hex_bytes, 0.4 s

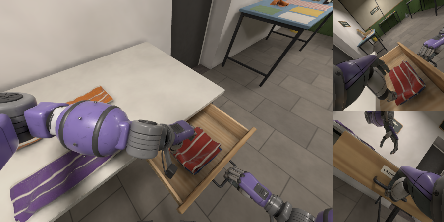R 251 591 110, -40 78 47, -50 -62 60, 0, tips 15 44 122, 17 53 124, 4 52 123, -12 55 122. L 58 438 192, 8 100 6, -76 10 -64, 62, tips 15 -9 124, 21 -85 125, 4 -85 125, -13 -86 122. Base. Head 0 52. Camera 1279, 0 79 62, 100 0 0

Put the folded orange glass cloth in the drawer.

800800800800800800FFF80080080080080080080080080080080080053D97364979B80D80144A7FA82E8018017DA8017FF7D78007FF7D7801800800800800800
